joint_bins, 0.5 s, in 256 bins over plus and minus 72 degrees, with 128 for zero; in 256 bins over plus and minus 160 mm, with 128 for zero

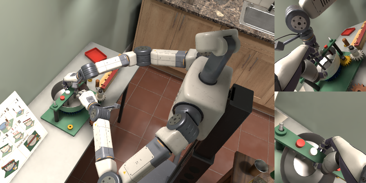R joints 69 3 -76 64 32 -74 66, 680 46 150, 0 0 -100, 100 -6 0, 35, tips 15 21 124, 24 71 125, 5 72 125, -10 43 56, -22 42 51. L joints 39 50 -57 117 29 -34 32, 550 96 185, 37 -29 -88, -69 55 -47, 40, tips 15 -20 125, 21 -74 125, 4 -74 126, -13 -75 122, -27 -77 109. Torso joints 765. Base. Camera 154 828 1227, 14 -66 -74, -91 -38 17

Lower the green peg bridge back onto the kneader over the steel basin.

129 128 129 129 129 126 128 96 124 91 143 130 148 134 128 146 135 128 128 128 128 128 128 134 136 126 129 142 124 125 158 128 136 128 128 120 128 128 120 128 128 120 128 128 122 128 128 128 128 128
